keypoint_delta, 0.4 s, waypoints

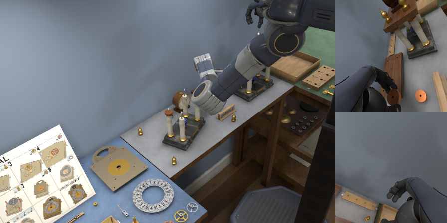R 372 756 1556, 0 100 0, -54 0 84, 42, tips 14 18 124, 24 75 125, 6 75 125, -10 40 66, -22 39 59. L 134 948 1304, -7 100 3, -34 0 -94, 27, tips 15 -25 124, 25 -66 126, 6 -67 125, -10 -41 57, -22 -41 52. Base. Camera 1889, -4 63 77, 100 7 0

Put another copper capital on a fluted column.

R500500500498499504501499496t500500500i500500500m500500500r500500500l500500500 L440440461508500511492500485t502485496i498510497m500506498r500500500l500500500 B500499500
